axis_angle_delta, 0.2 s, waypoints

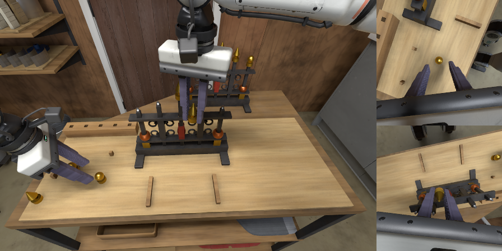R 466 -33 239, 0 1 -100, 35 94 1, 24. L 414 272 92, 13 -24 -96, -88 -48 0, 52. Base. Head -3 46. Camera 151 -4 530, 69 -4 -72, -5 -100 0

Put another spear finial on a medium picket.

right position: 2.6 -1.3 3.3; rotation: -0.03 0.00 1.00 15.5; gripper: 0.0
left position: 0.0 0.0 0.0
base: 0.0 0.0 0.0
head: 0.2 0.0
